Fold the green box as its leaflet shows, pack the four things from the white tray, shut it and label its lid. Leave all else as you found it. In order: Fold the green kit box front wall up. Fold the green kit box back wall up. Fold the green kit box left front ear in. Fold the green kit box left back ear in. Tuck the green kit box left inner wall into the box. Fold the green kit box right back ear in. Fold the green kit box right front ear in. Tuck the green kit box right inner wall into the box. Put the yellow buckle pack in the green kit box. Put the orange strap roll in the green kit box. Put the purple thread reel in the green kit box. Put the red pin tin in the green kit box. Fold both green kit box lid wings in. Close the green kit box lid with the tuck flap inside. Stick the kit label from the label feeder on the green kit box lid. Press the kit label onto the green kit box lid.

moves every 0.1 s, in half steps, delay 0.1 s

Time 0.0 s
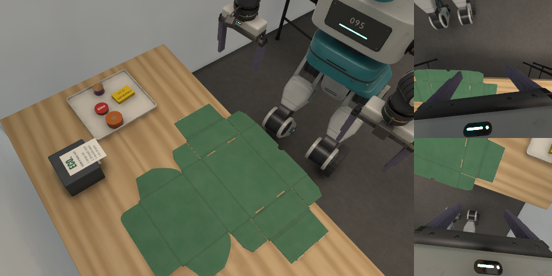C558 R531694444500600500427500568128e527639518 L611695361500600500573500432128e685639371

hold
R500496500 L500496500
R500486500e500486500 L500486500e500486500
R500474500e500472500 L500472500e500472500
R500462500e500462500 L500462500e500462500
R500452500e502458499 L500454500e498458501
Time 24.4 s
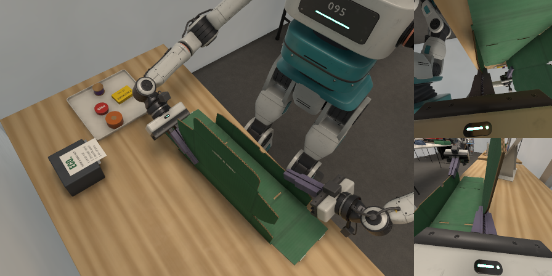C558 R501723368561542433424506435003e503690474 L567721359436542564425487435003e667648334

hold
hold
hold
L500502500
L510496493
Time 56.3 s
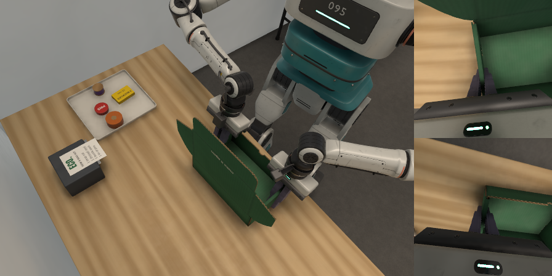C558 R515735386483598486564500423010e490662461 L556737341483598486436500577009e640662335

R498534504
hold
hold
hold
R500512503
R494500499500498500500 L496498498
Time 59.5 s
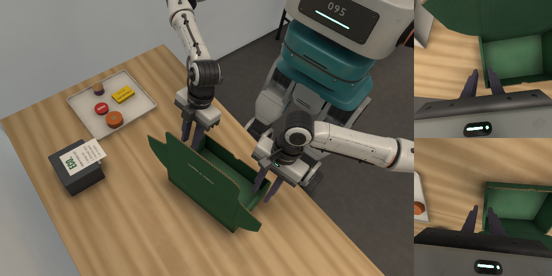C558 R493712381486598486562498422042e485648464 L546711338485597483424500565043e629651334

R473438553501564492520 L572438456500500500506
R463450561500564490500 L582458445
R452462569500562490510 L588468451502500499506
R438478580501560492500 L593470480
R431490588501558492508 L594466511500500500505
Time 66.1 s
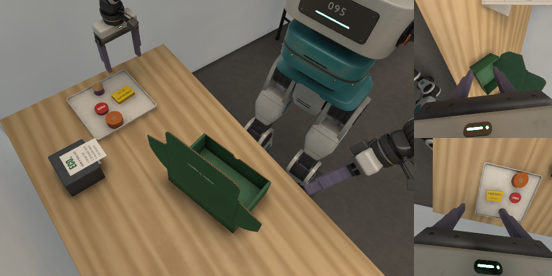C558 R437709455499600500425500433106e485643513 L575692337446584496434455440060e684656342

L534502532519488478500e487490490
L532500526515490481500
L529498521512490483500
L525500519510492487500
L518500514507494490500
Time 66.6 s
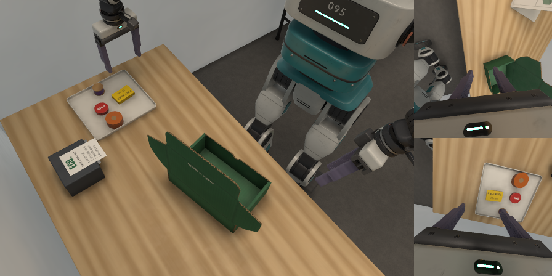C558 R437709455499600500425500433106e485643513 L582692343458591502435472430060e682654341

L513500508504496492500
L508500504
L504500502502500499500
hold
hold
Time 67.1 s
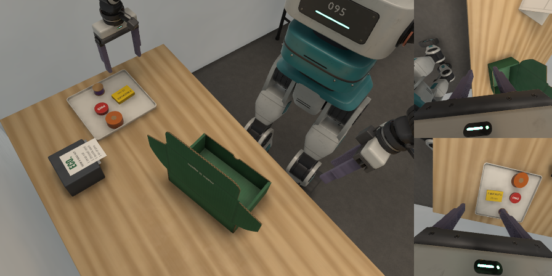C558 R437709455499600500425500433106e485643513 L584692344462592504435476428060e681654340

hold
B507500505
B517500511
B522500514
B516500510
hold
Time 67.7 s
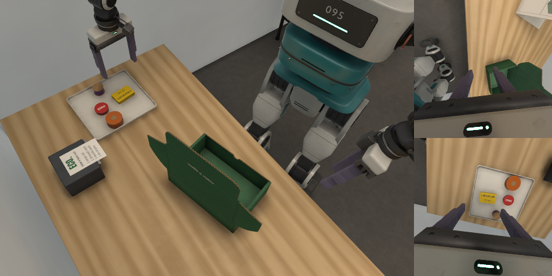C558 R432709444499600500428500431106e478643504 L583692338462592503437476426060e680654337

hold
hold
hold
hold
hold
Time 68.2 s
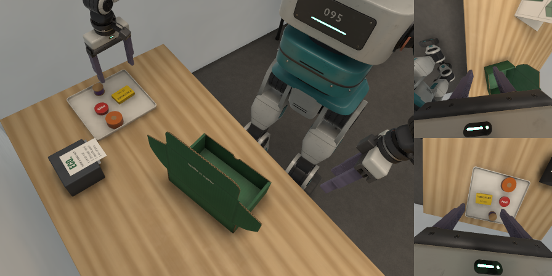C558 R432709444499600500428500431106e478643504 L583692338461592503437476426060e680654337

hold
hold
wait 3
R500506500500500500493
R500538497
R502574493
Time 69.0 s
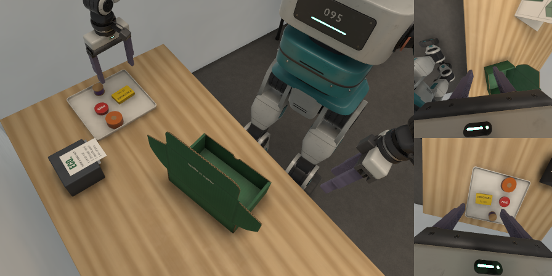C558 R433715444499600500428500431099e478644504 L583692338461592502437476426060e680654337

R504592492500500500493
R502588493
R501566494499500498494
R500544497
R502536499
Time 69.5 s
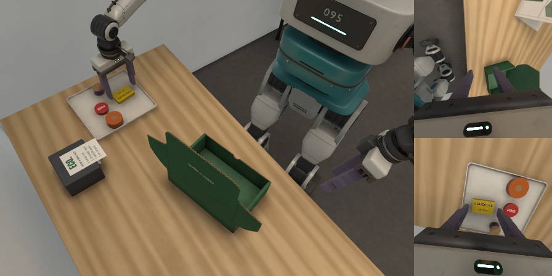C558 R433732442501600500428501431086e478651500 L583692338461592502437476426060e680654337

R501532502
R500520500
hold
hold
R500498500500500500493
hold
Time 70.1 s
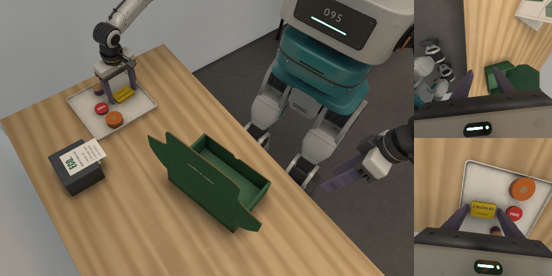C558 R433737442500600500428500431086e478652500 L583692338461592502437476426060e680654337

hold
hold
R500500500500500500493
hold
R500500500500500500493
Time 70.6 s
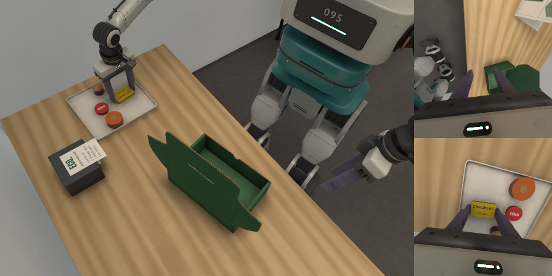C558 R433737442500600500428500431072e478652500 L583692338461592502437476426060e680654337

hold
hold
R500500500500500500493
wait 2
R500442500
R503386498
R518372484e498456514
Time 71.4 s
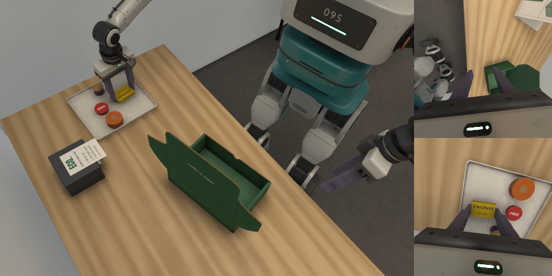C558 R433728442500600500428500431068e478649502 L583692338461592503437476426060e680654337

R538394464500498500500
R562436436
R586476412502498499500
R597496403502496499500
R596500402
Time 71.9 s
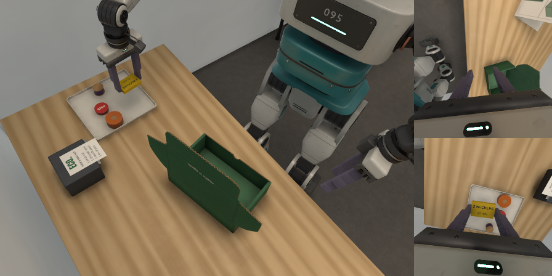C558 R449710427499600500429500430068e476646495 L583692338461592502437476426060e680654337

R597502403499498498500
R596502402499496498500e497508420
R596500402e501502412
R596498402
R597500403500496500500
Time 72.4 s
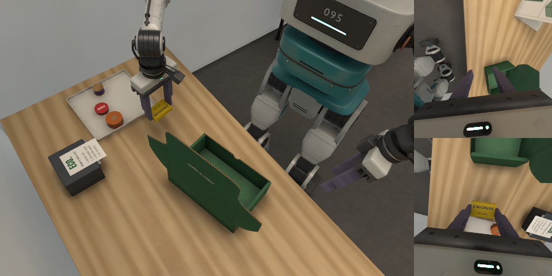C558 R475710400500600500431500428068e476648472 L583692338461592502437476426060e680654337

R596500405
R596500402
R596500402497498500500
R596500402497496500500e549500400
R595500403497496500500e558492401
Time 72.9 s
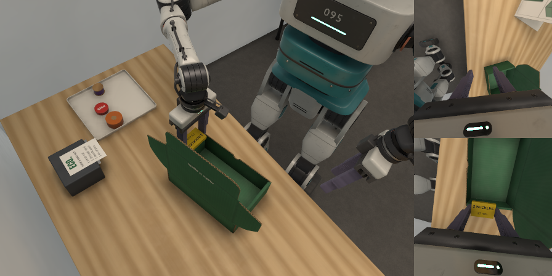C558 R501710374500600501432500426068e486650443 L583692338462592502437476426060e680654337

R595500403
R595502403500496500500
R593514404
R583524414497498500500
R550520450496498501500
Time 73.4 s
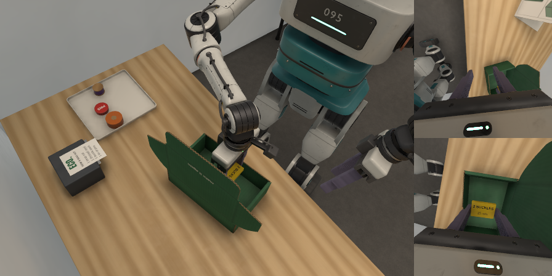C558 R527712348500600502435501424068e510649418 L583692338462592502437476426060e680654337

R515508484
hold
hold
R500538500
R500578500
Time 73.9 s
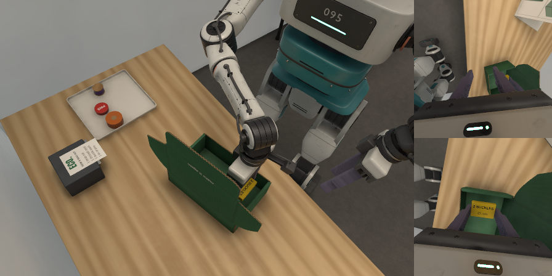C558 R531714343500600499435499424068e513650417 L583692338461592502437476426060e680654337

R500596500
R499588498e516534501
R497564500
R498536501500500500514
R500516500
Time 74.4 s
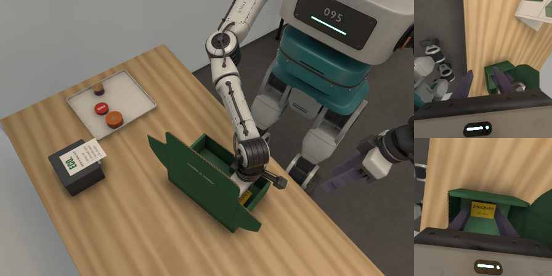C558 R531735344500600500435500424068e517659417 L583692338461592502437476426060e680654337

hold
hold
hold
hold
R500500500
